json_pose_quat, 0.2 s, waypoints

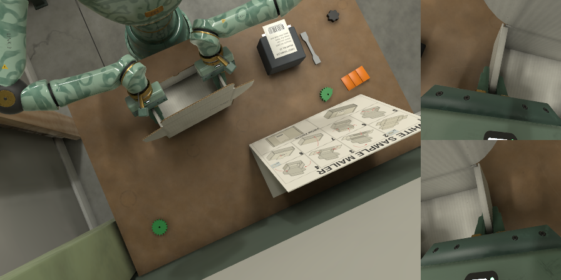R 434 -127 48, 52 4 -85, 7 -100 0, 9. L 419 103 46, 50 3 -86, 7 -100 0, 9. Base. Camera 650 -50 1051, -8 4 -100, 42 91 1
{"right": {"position": [0.434, -0.127, 0.048], "rotation": [0.010, -0.962, -0.034, -0.269], "gripper": 0.009}, "left": {"position": [0.419, 0.103, 0.046], "rotation": [0.007, -0.965, -0.035, -0.261], "gripper": 0.009}, "base": [0.000, 0.000, 0.000]}

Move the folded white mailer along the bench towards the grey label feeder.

{"right": {"position": [0.435, -0.127, 0.048]}, "left": {"rotation": [0.008, -0.965, -0.035, -0.260]}, "base": [0.021, 0.012, 0.041]}
